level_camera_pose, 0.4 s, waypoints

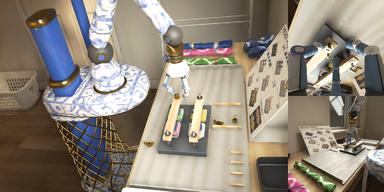R 25 717 989, 0 100 -1, 100 0 -6, 48, tips 0 -33 147, 28 16 146, -27 16 146. Base. Camera 830, -11 58 81, 98 18 0
R506679497500600499600500494048t500500500i500500500m500500500 B500500500

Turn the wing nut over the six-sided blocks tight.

R515679495500600499600500495049t500499500
